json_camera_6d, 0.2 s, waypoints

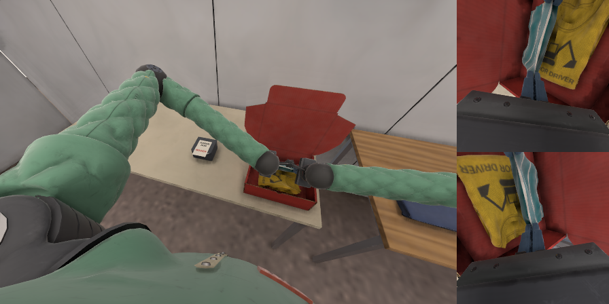R 317 86 710, 7 4 100, 23 -97 2, 2. L 196 57 735, 30 9 95, -23 97 -2, 2. Base. Head 17 49. Camera 712, 0 -65 -76
{"right": {"position": [0.317, 0.086, 0.710], "rotation": [-0.971, -0.227, 0.080, 0.229, -0.973, 0.017], "gripper": 0.002}, "left": {"position": [0.196, 0.057, 0.735], "rotation": [0.927, 0.211, -0.311, -0.228, 0.973, -0.019], "gripper": 0.002}, "base": [0.000, 0.000, 0.000], "head": [0.299, 0.849]}

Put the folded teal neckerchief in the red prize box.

{"right": {"position": [0.313, 0.106, 0.712], "rotation": [-0.970, -0.231, 0.079, 0.235, -0.971, 0.045], "gripper": 0.003}, "left": {"position": [0.191, 0.078, 0.736], "rotation": [0.927, 0.209, -0.310, -0.234, 0.971, -0.047], "gripper": 0.003}, "base": [0.000, 0.000, 0.000], "head": [0.297, 0.849]}
